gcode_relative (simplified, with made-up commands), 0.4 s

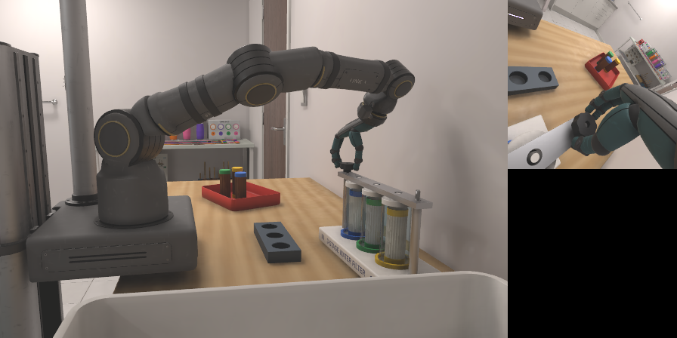R 534 77 185, 0 0 -100, -42 91 0, 37, tips 13 14 105, 20 64 105, 5 64 105. Base. Camera 144 -812 328, 18 97 -16, 98 -19 0

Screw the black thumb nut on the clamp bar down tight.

G91 G1 X-0.5 Y0.4 Z0.3 A0.0 B-0.1 C-1.5 S28.6
M100 (thumb) -0.4 2.5 0.1
M100 (index) 0.0 -5.8 0.3
M100 (middle) 0.0 -6.2 0.1
